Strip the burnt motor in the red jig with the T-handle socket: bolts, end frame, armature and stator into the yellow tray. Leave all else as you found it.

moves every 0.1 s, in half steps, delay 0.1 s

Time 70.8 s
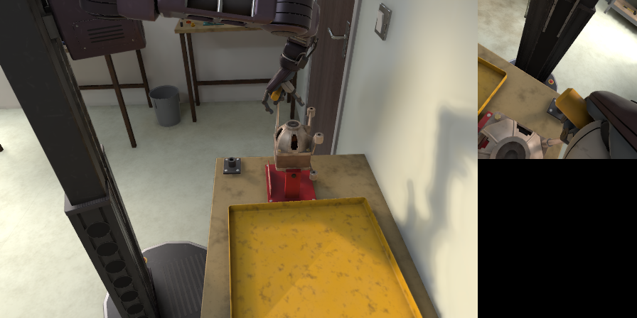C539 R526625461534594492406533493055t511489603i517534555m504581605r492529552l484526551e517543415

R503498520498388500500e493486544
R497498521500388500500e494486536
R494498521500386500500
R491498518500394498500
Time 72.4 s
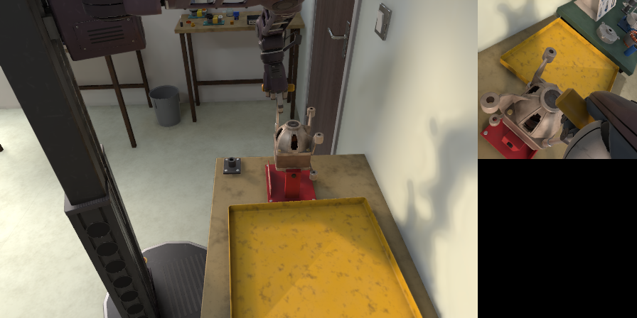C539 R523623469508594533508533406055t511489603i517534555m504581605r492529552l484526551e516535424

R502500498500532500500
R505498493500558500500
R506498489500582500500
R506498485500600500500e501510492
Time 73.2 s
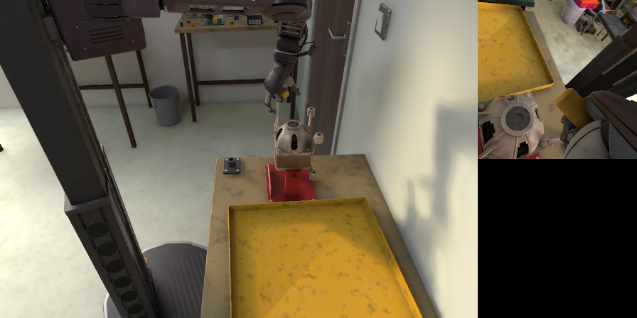C539 R526623463534594503413533463055t511489603i517534555m504581605r492529552l484526551e517539419

R487496484500614498500
R483498487500616500500
R482498489500616500500e507496446
R478500492500616500500e506486450
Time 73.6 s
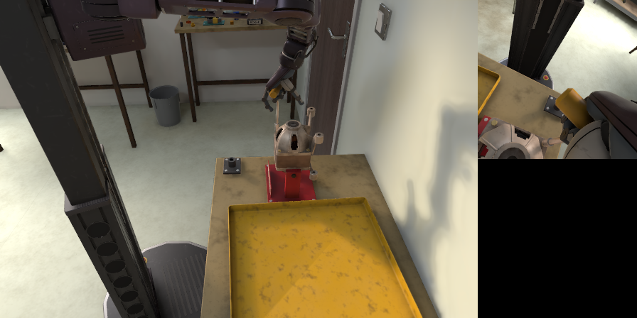C539 R523623459526594476415534541055t511489603i517534555m504581605r492529552l484526551e518539409

R477498496500616500500e504478455
R476498502502616500500e502484453
R479498506502616500500e499488460
R479498510500610500500e499490468
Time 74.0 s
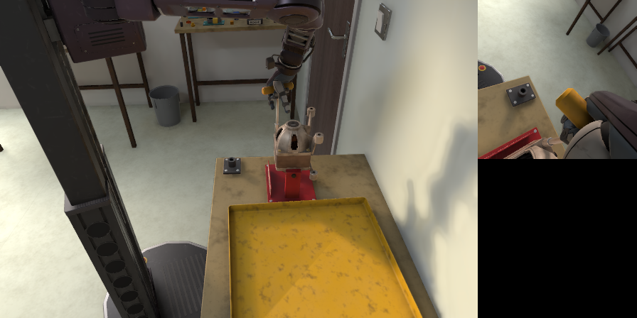C539 R518623458499594465475534591055t511489603i517534555m504581605r492529552l484526551e519535400

R480500514500604502500e496518462
R482500515500604502500e491550459
R491498516500608498500
R495500519500614498500
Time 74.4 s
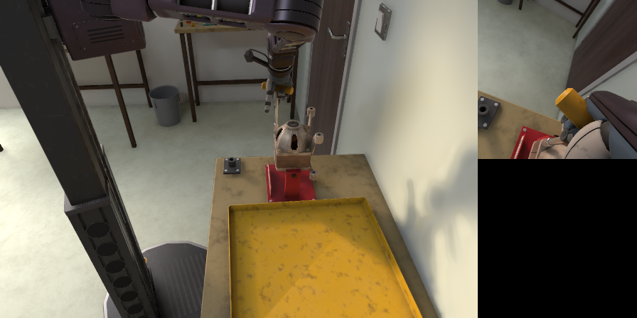C539 R515623461474594475545534582055t511489603i517534555m504581605r492529552l484526551e518542393

R496500523502616498500
R500498522502616498500e495534519
R504498522500618498500e500520535
R507498519500612500500e505498552
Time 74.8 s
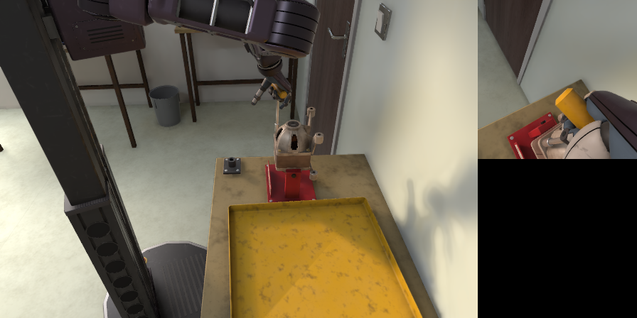C539 R515623466466594503592533519055t511489603i517534555m504581605r492529552l484526551e517549397

R509500515502602500500e508472559
R508498511500580498500e507464554
R505498507500554498500e503474542
R503498504500530500500e502480524
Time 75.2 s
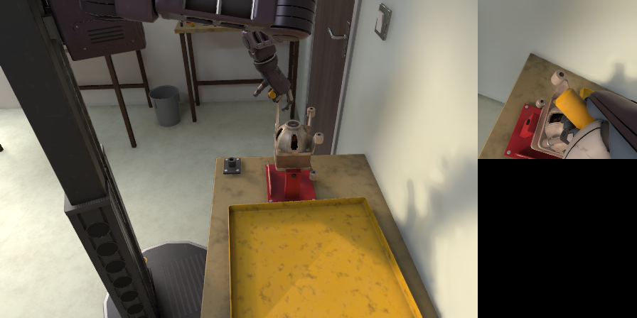C539 R517623469474594523587533464055t511489603i517534555m504581605r492529552l484526551e518543408

R500500500500512500500
Re501488508
R496502501
R496504503
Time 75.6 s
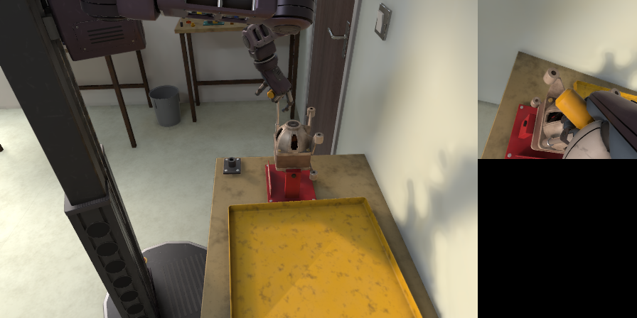C539 R517623469475594524585533460055t511489603i517534555m504581605r492529552l484526551e518541410

R496506503
R498504500
R498502500
hold
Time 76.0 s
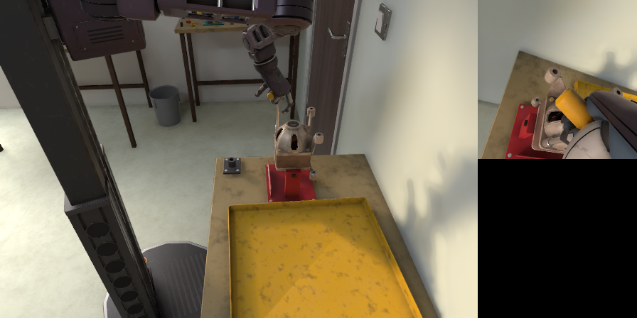C539 R517625469475594524585533460055t511489603i517534555m504581605r492529552l484526551e518542410

hold
R496498503500498500500
R494498501498486500500
R494498499498470500500
R491498493500444500500
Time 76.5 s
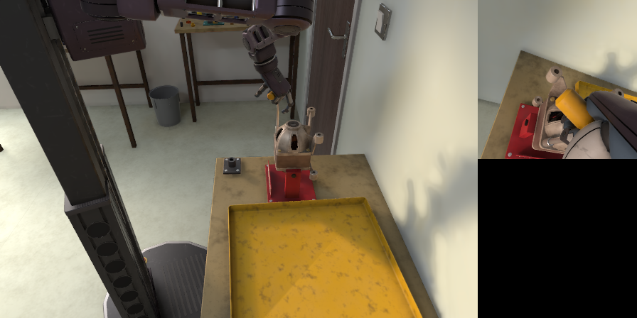C539 R517625469473594522588533466055t511489603i517534555m504581605r492529552l484526551e518541410

R488498490500418500500e505474473
R488498488500402500500e505470471
R487498486500392500500e503480459
R491498483500386500500e500492455
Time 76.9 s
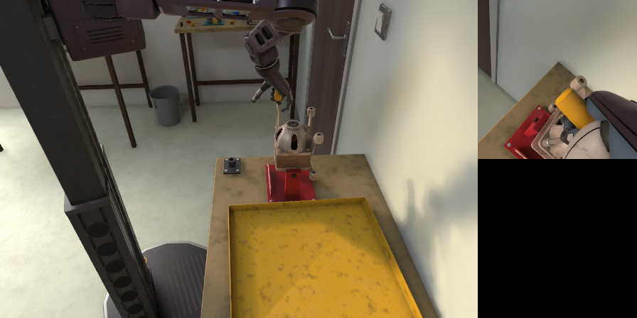C539 R515625466465594502591533524055t511489603i517534555m504581605r492529552l484526551e519537403

R497498480500386500500e501482469
R499498484500394500500e502468502
R502498487500404500500e504458522
R507498491500408498500e501474520
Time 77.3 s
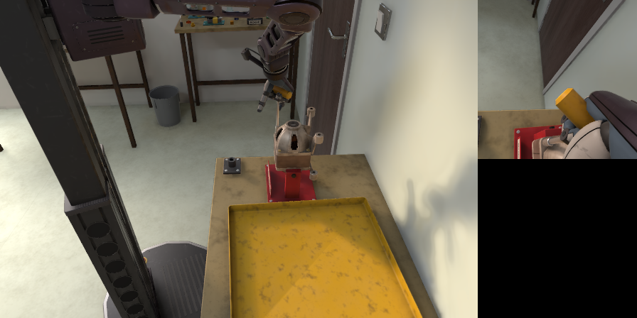C539 R515625461474594476546534582055t511489603i517534555m504581605r492529552l484526551e519531402

R509496492500414498500e498516490
R507498491500416500500e496552466
R510500488500408500500e494560479
R512500490500392500500e497542505
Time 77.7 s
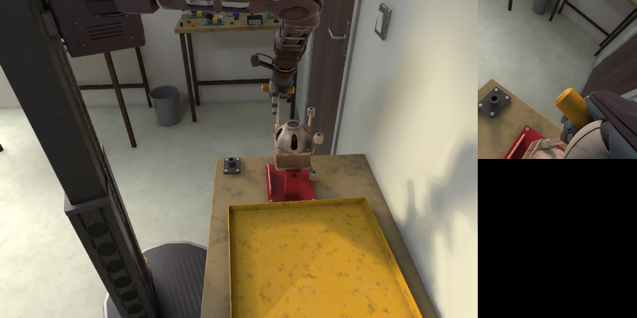C539 R517625459494594465488534593055t511489603i517534555m504581605r492529552l484526551e519539398

R516496497500386500500e500524533
R515498506500382500500e497522541
R516498509500382500500e497514553
R514500510500384500500e496504558
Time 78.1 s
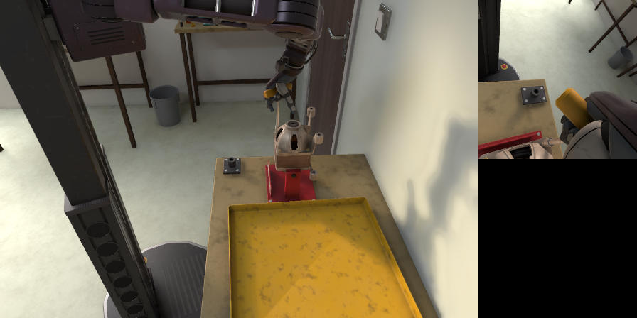C539 R522624458521594472423533554055t511489603i517534555m504581605r492529552l484526551e518543407

R512498512500384498500e496496558
R511496514500384498500e495494554
R507498519500384500500e493484556
R503498520500384500500e493476552
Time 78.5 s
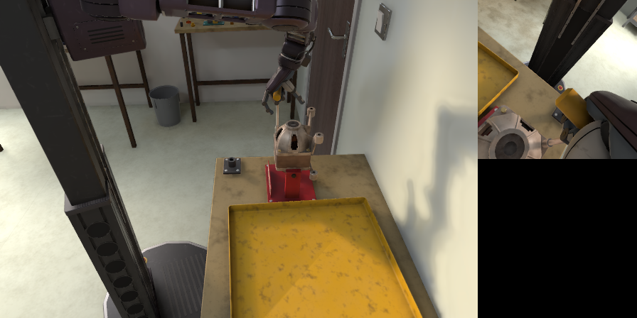C539 R526624462535594497408534478055t511489603i517534555m504581605r492529552l484526551e517541418

R497498521500384498500e494482538
R493498519500386498500e496488525
R491498518498390500500e497484517
R491498516498400500500e498488513
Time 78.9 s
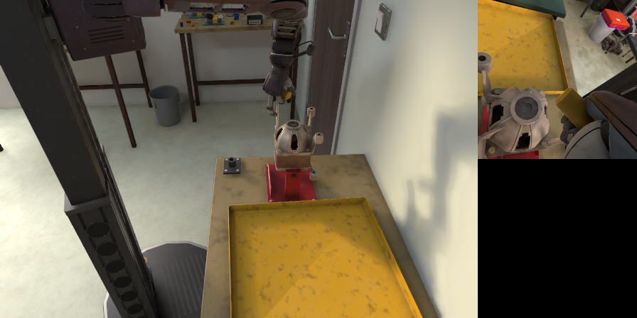C539 R526624467526594524457534416055t511489603i517534555m504581605r492529552l484526551e516537424

R490500512500424500500e500494502
R491498508500450500500e501494496
R492496503500474500500
R496492501500490500500
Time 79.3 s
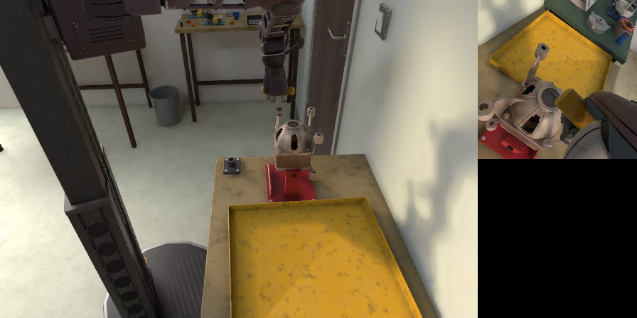C539 R524624469511594533502533406055t511489603i517534555m504581605r492529552l484526551e516536424

R498490500
R496490501
hold
hold
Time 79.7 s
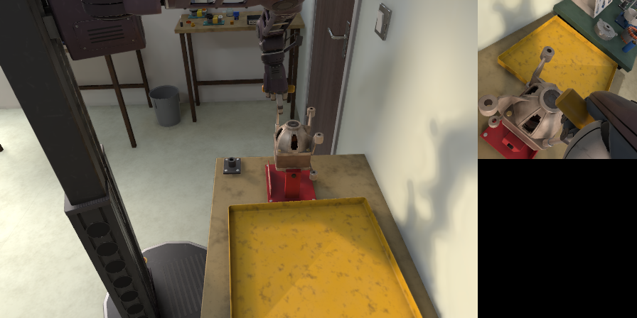C539 R524623469510594534504533406055t511489603i517534555m504581605r492529552l484526551e516535424

R500498500500514500500
R502498498500530500500
R503498493500554500500
R504498489500576500500
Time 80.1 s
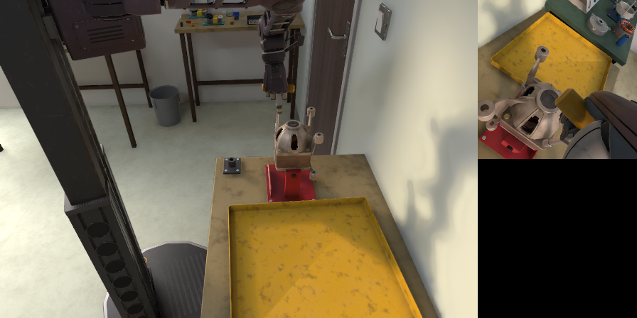C539 R524623468515594532490533406055t511489603i517534555m504581605r492529552l484526551e516537424

R506498485500596500500e501512494
R503500483500606500500
R499498482500610500500e505508481
R495498483500610500500e506500477
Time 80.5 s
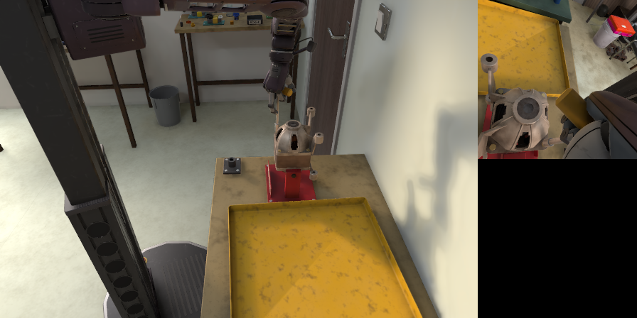C539 R526623465532594514430533436055t511489603i517534555m504581605r492529552l484526551e517539421

R491498483500610500500e507498468
R489498484500612500500
R485498486500612500500
R482498489500610500500e508494450
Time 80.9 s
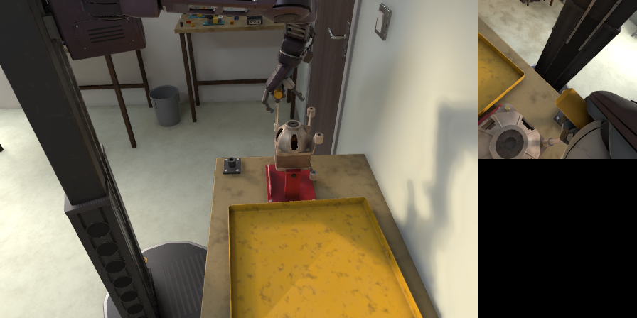C539 R525623460532594486406534508055t511489603i517534555m504581605r492529552l484526551e518539412

R479498494500610500500e506484454
R479498496500612500500e504480455
R478498500500612500500e503482457
R478498504500610500500e499490460
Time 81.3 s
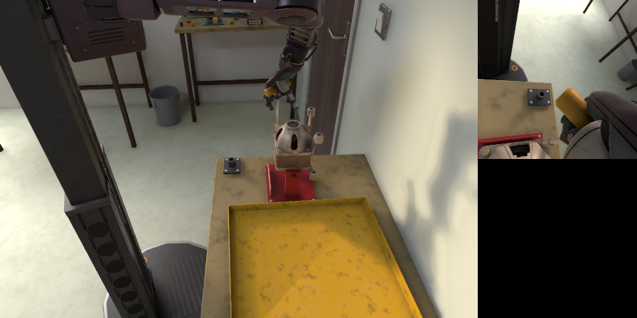C539 R521623458512594467442534574055t511489603i517534555m504581605r492529552l484526551e519536403

R479498508500608500500e499490472
R480498512500606500500e499500468
R480502514500604500500e495534456
R487498517502606500500e491548461
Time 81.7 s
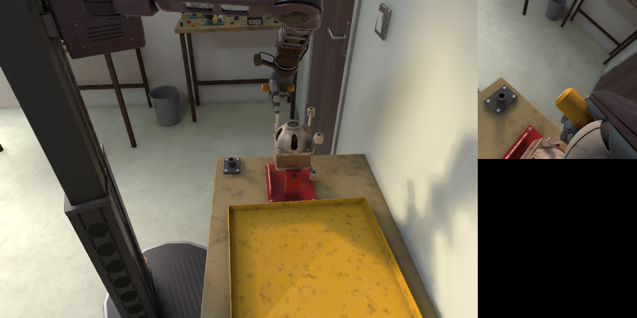C539 R516623459485593468511534593055t511489603i517534555m504581605r492529552l484526551e519538396

R495496517502604498500
R495498517500594500500
R496500515500574500500
R498500511500550500500
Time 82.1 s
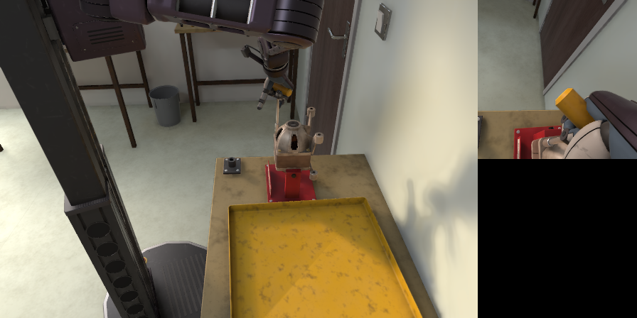C539 R514623463468593486569534564055t511489603i517534555m504581605r492529552l484526551e517545393

R497500507500528498500
hold
hold
R498502502
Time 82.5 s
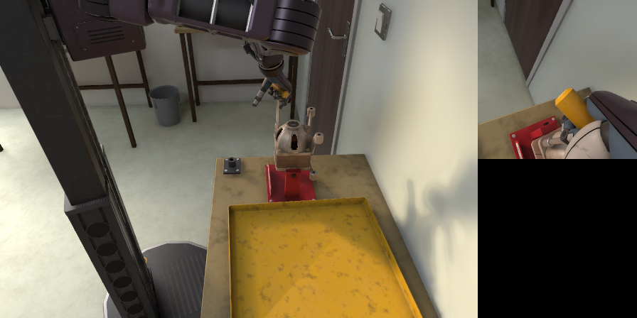C539 R514623464466594491580533550055t511489603i517534555m504581605r492529552l484526551e517546394

R498504502
R496506501
R496506501
hold
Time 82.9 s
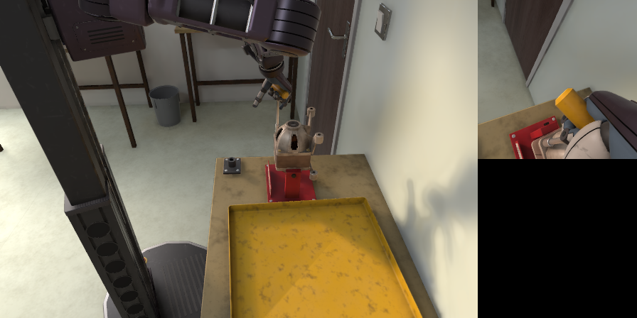C539 R514624464466594491580533551055t511489603i517534555m504581605r492529552l484526551e517547394

hold
R498498498500486500500
R497498496500470500500
R499498492500446500500e505472493
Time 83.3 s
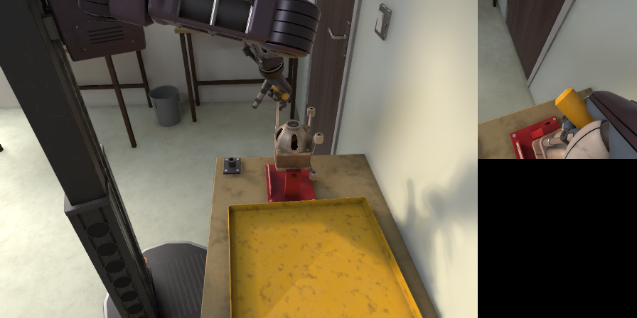C539 R514624464467594489576533556055t511489603i517534555m504581605r492529552l484526551e517546393

R500498488500422500500e506468499
R506498485500406500500e507464505
R507498485500398500500
R510496488500396500500
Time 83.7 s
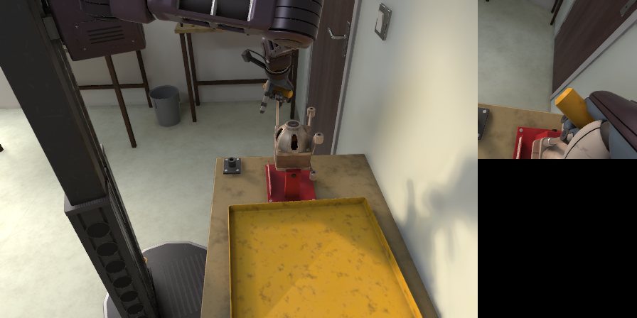C539 R515624460478594472532534589055t511489603i517534555m504581605r492529552l484526551e518540395

R511498492500396500500
R513498494500394500500
R515498495500388500500
R516498499500386500500e499516541
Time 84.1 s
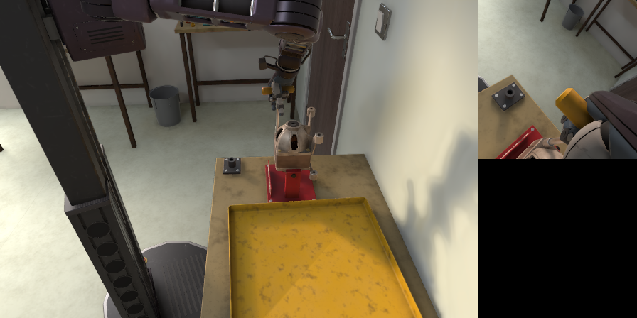C539 R519624458504594465461534586055t511489603i517534555m504581605r492529552l484526551e518543399

R515498504500386500500e498512549
R516498509500386500500e497506555
R514498512500386500500e495504554
R511498514500388498500e496492558
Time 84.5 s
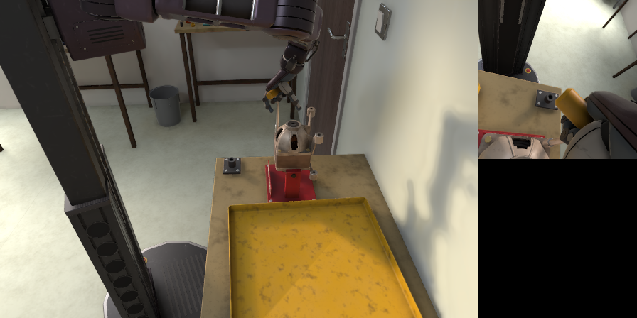C539 R524624459528594480410533528055t511489603i517534555m504581605r492529552l484526551e517544410

R507498517500388498500e496482558
R505498519500386498500e495472556
R501498520500388500500e494472550
R497498521498388500500e494480534
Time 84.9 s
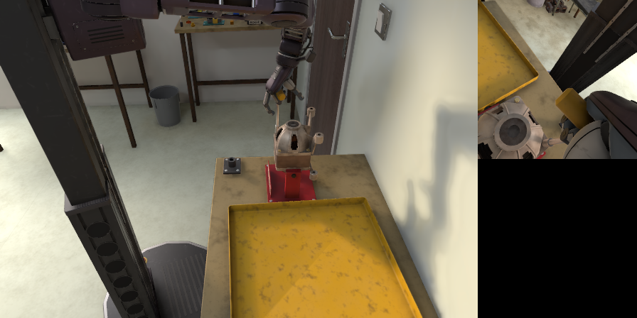C539 R527624463535593508419534452055t511489603i517534555m504581605r492529552l484526551e516539422

R493498519498390500500e496488521
R489498518500394500500e498484513
R488498514500404500500e500488502
R488498512500428500500
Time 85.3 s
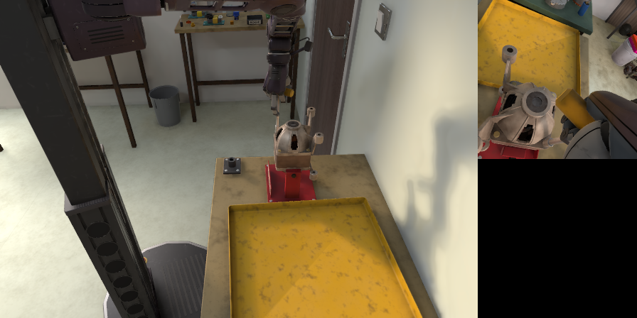C539 R525624468519594530478534408055t511489603i517534555m504581605r492529552l484526551e516537425

R491498508500454500500
R493496505500474500500
R496492501
R496492501
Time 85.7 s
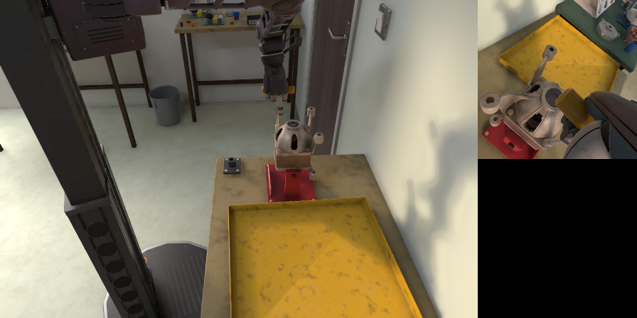C539 R523624469509594534508534406055t511489603i517534555m504581605r492529552l484526551e516536424

R498492500
R498492500
hold
R496498501
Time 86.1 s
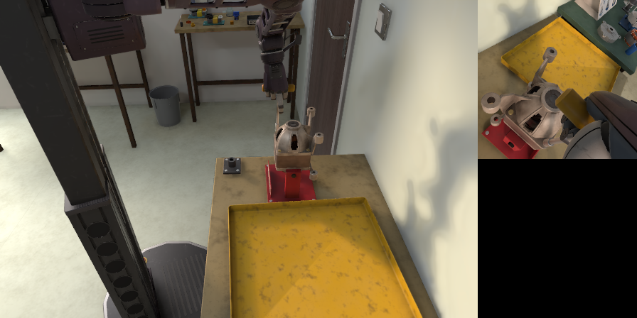C539 R524622469509594534508534406055t511489603i517534555m504581605r492529552l484526551e516535424

hold
hold
R498498500500510500500
R502498498500524500500
R505498493500550500500
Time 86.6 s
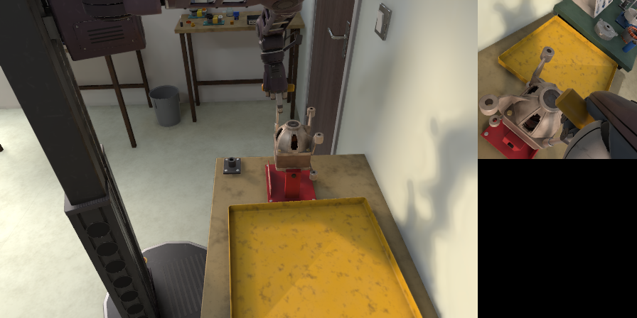C539 R524622469512594533499534406055t511489603i517534555m504581605r492529552l484526551e516535424

R507498491500576500500
R506500487500598500500e500512498
R503498483500610500500
R499498480500614500500
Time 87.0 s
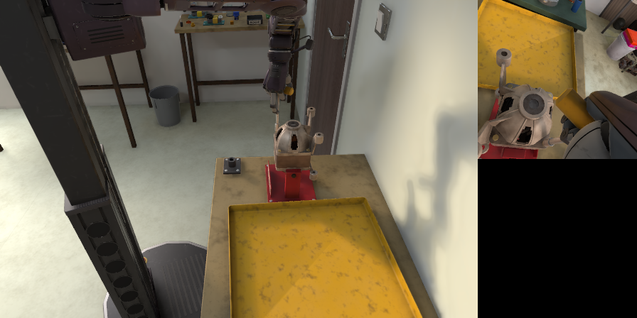C539 R526622466530593519440534427055t511489603i517534555m504581605r492529552l484526551e516538422

R494498479500616500500e507512468
R493498481500618498500e506502466
R489498482500618498500e509504456
R483500485500616500500e508500450
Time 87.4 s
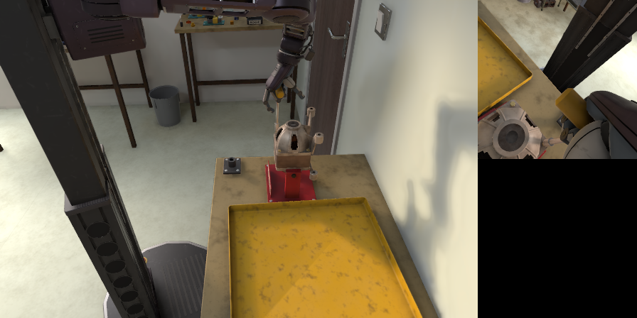C539 R525623460534593489406535498055t511489603i517534555m504581605r492529552l484526551e518540414

R480498489500616500500e505494448
R479498494500616500500e504486451
R477500496500618500500e504480453
R478498500500612500500
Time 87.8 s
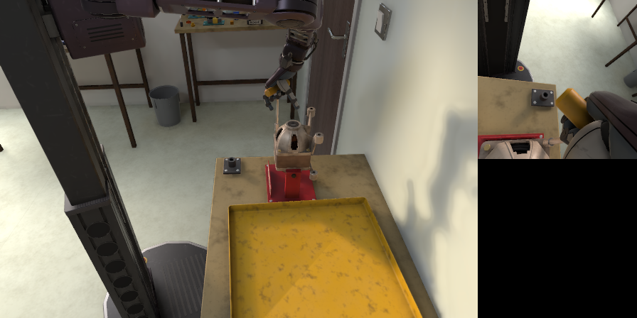C539 R521623458514593466438535571055t511489603i517534555m504581605r492529552l484526551e519537404

R480496503502602500500e501488461
R485498507502578500500
R487500506500552502500
R493498505500530502500e498508490
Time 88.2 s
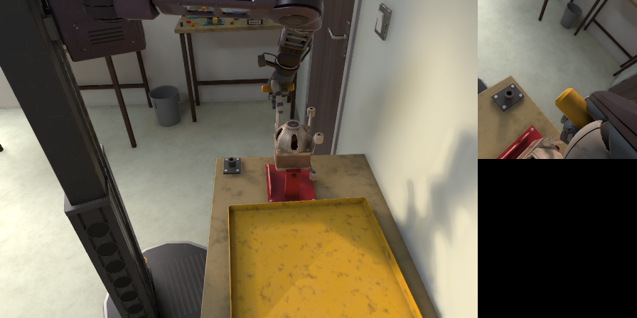C539 R517623458493593465488534593055t511489603i517534555m504581605r492529552l484526551e519535399

R496498503e498516488
R496502501e499510492
Re500508498
R498502500
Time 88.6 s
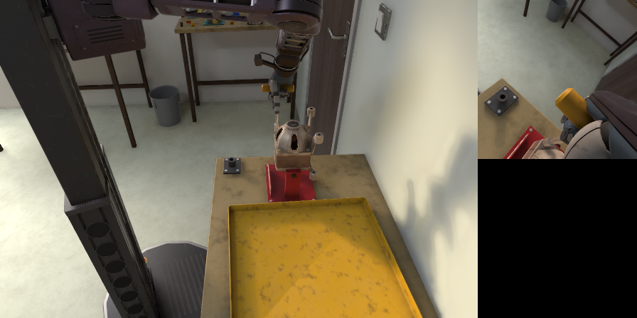C539 R517623459491593466493534594055t511489603i517534555m504581605r492529552l484526551e519537397

R498506500
R496506501500500498500
Ri500502499r500503497
R498504500i500503498l501501499
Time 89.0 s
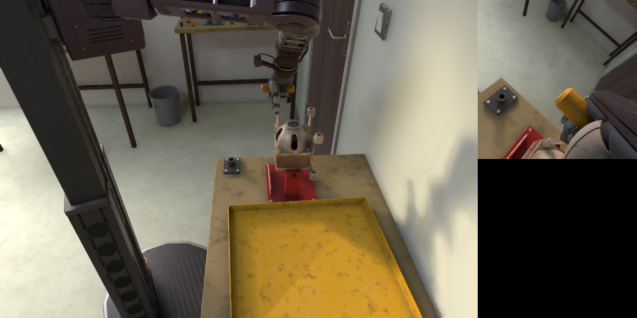C539 R517623459492594466493533594055t511489603i517534555m504581605r492529551l484526551e519537397

hold
Ri499503498r499503498l500501499
R498502498
R498496498r498503499
Ri501502497
R498496502
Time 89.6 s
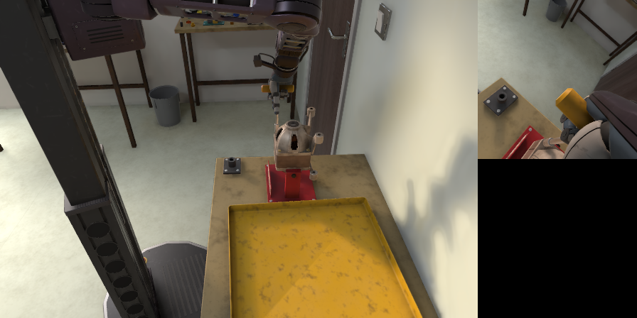C539 R517623458491594466493534594056t511489603i516534555m504581605r491529551l483527551e519537397

hold
hold
R496498501
R496498499500502500500
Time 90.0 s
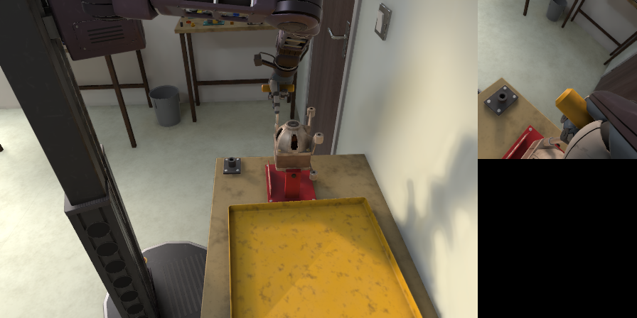C539 R517623458491593465493534594055t511489603i517534555m504581605r491529552l483527551e519537397

R498500498
R498500498
hold
R496500501
